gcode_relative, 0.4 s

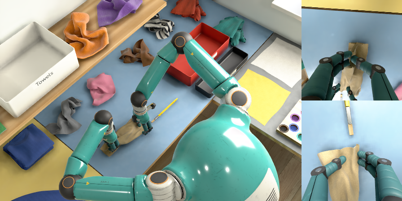R 433 -34 17, -1 0 -100, -99 14 1, 27, tips 0 -22 145, 12 21 147, -12 22 147. L 462 147 60, 1 -1 -100, 100 0 1, 0, tips 0 6 143, 12 -7 145, -12 -8 145. Base. Camera -264 627 1614, 39 -41 -82, -76 -65 -4

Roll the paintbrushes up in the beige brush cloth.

T1 G91 G1 X0.6 Y0.3 Z0.1 A0.4 B0.2 C0.4 S14.1
T1 M100 (thumb) 0.0 9.1 -3.3
T1 M100 (index) 0.0 -7.2 -2.1
T1 M100 (middle) 0.0 -7.3 -2.1
T2 G91 G1 X0.0 Y0.0 Z0.0 A0.0 B0.0 C0.0 S0.2
